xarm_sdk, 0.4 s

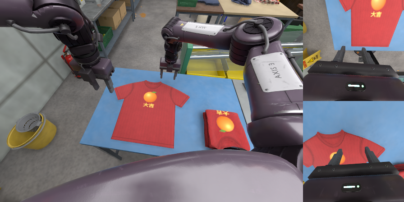R 616 -231 109, 0 0 -100, -35 -94 0, 70. L 442 99 288, 0 0 -100, -42 -91 0, 50. Base. Camera 126 -16 622, 54 -12 -83, -22 -98 0
right.set_servo_cartesian([615.7, -230.6, 108.7, 180.0, 0.2, -20.4])
right.set_gripper_position(541)
left.set_servo_cartesian([441.6, 98.6, 288.0, -179.8, 0.2, -24.9])
left.set_gripper_position(389)
base.move(0.0, 0.0, 0.0)

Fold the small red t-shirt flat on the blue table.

right.set_servo_cartesian([616.6, -230.6, 103.1, 180.0, 0.1, -20.4])
right.set_gripper_position(383)
left.set_servo_cartesian([417.3, 69.9, 273.7, -180.3, 0.1, -40.0])
